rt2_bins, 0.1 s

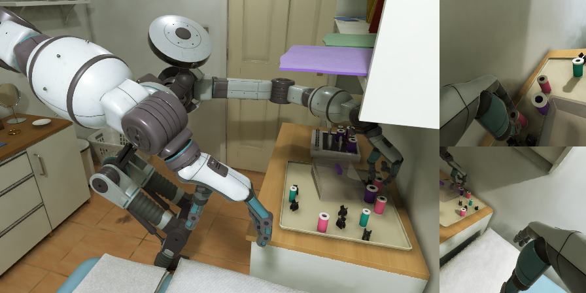R 472 -685 290, 0 0 -100, 100 0 0, 119, tips 21 -14 152, 30 130 154, 6 130 155. L 961 -66 72, 0 -1 -100, -84 54 -1, 13, tips 21 -33 153, 23 -78 155, 9 -54 86. Base. Camera 551 -1133 701, -18 87 -45, 98 20 0

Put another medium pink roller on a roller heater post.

0 128 128 128 128 128 128 0 128 128 128 128 128 128 128 128 128 127 130 141 128 128 135 255 128 128 128 128 128 128 128 128 127 128 128 128
